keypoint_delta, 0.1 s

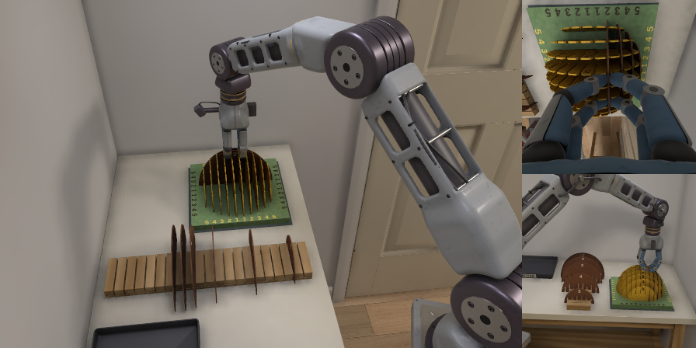R -64 737 979, -1 100 1, -13 -1 99, 0, tips 18 -8 146, 18 8 146, -18 7 146, -18 -8 146. Base. Camera 854, 0 64 77, 100 0 0

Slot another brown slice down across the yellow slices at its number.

R501477497502500496498500504t500499500i500501500m500501500r500500500 B500500500
